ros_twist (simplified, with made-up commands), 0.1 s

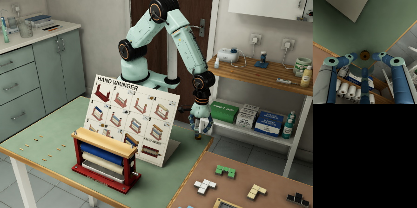R 177 478 46, 0 0 -100, -99 -12 0, 41, tips 0 -29 147, 25 14 146, -25 15 146. Base. Camera 1246 833 816, -76 -41 -50, -48 88 1

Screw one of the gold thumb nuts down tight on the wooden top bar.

twist: {linear: {x: 0.000, y: 0.000, z: 0.000}, angular: {x: 0.00, y: 0.00, z: 0.00}}
gripper: {position: 0.042}
thumb: {thumb_x: 0.000, thumb_y: 0.000, thumb_z: 0.000}
index: {index_x: 0.000, index_y: 0.000, index_z: 0.000}
middle: {middle_x: 0.000, middle_y: 0.000, middle_z: 0.000}
cmd_vel: {linear: {x: 0.000, y: 0.000}, angular: {z: 0.00}}
